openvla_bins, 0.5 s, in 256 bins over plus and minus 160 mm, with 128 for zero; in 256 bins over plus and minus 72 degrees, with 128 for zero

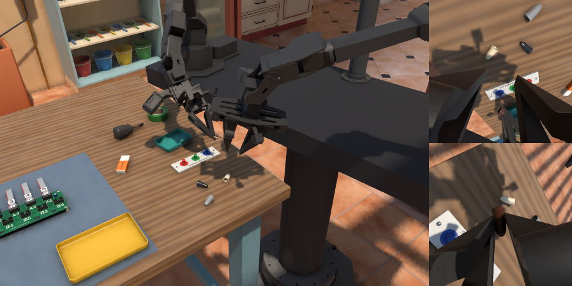R -12 -23 899, 45 89 -4, 13 -11 -99, 10. L 43 9 802, -26 66 70, -96 -17 -20, 27. Camera 575, -4 -82 -57

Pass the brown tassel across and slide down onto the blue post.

123 125 141 107 43 145 1 126 153 100 103 188 141 104
